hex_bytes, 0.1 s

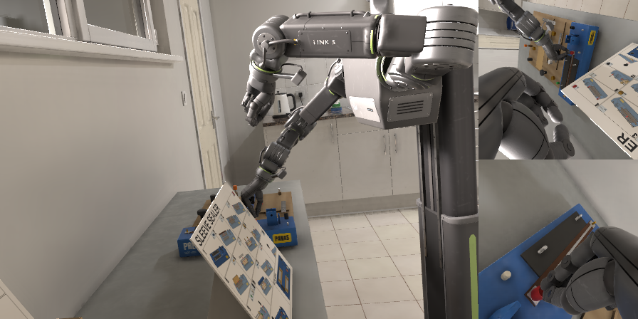R -7 435 1375, 0 100 0, -98 0 -17, 0, tips 12 33 104, 19 39 105, 5 41 105, -9 35 52, -18 33 47. L 9 108 961, -57 82 -3, -25 -21 -95, 0, tips 15 -31 90, 16 -48 92, 5 -37 63, -9 -34 56, -18 -33 50. Base. Camera 535, -2 18 98, 99 13 0

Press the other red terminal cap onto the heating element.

800800800800800800FFC800800800800800800800800800800800800800800800800800800800800800FE4800800800800800800800800800800800800800800800800800800
